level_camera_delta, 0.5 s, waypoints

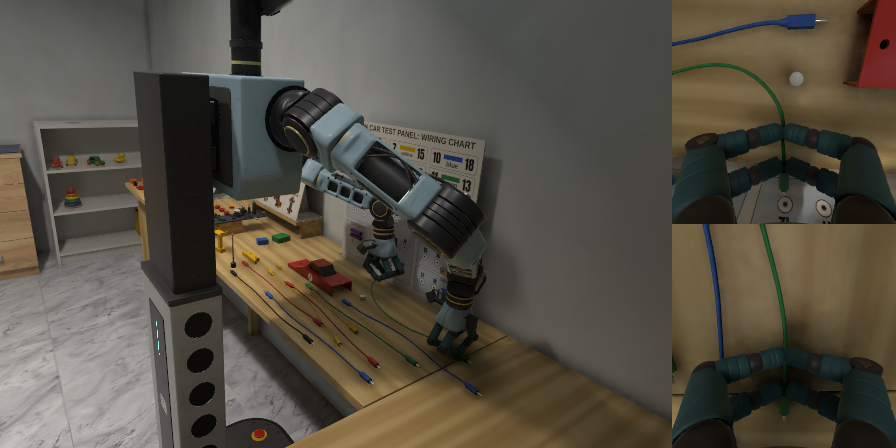R 294 599 887, -2 100 3, 82 0 57, 0, tips 19 -6 110, 19 8 110, -19 10 108, -19 -10 108. L 158 546 1149, 4 100 -6, -59 8 80, 0, tips 19 6 110, 19 -8 110, -19 -9 109, -19 9 108. Base. Camera 593, 2 31 95, 100 -5 0

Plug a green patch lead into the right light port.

R500500502t500503498i500496498m500498498r500502499 L504500506502501500500t500497498i500505497m500502499r500498499 B500500500
